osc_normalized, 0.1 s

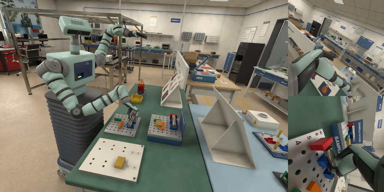R 567 -135 47, 10 -52 -85, 98 19 0, 9, tips 14 23 104, 14 53 106, 6 38 53. L 447 272 533, 88 -37 -28, -39 -92 0, 81, tips 13 10 103, 18 -89 104, 3 -89 105. Base. Camera 858 -808 548, -29 87 -41, 94 34 7

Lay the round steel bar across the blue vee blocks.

[-0.002, -0.002, -0.003, 0.006, -0.002, 0.001, 1.00, -0.009, -0.068, 0.034, -0.012, 0.072, 0.040, 0.000, 0.000, 0.000, 0.000, 0.000, 0.000, 0.000, 0.000, 0.000, -1.00, 0.000, 0.000, 0.000, 0.000, 0.000, 0.000, 0.000, 0.000, 0.000, 0.000, 0.000, 0.000]
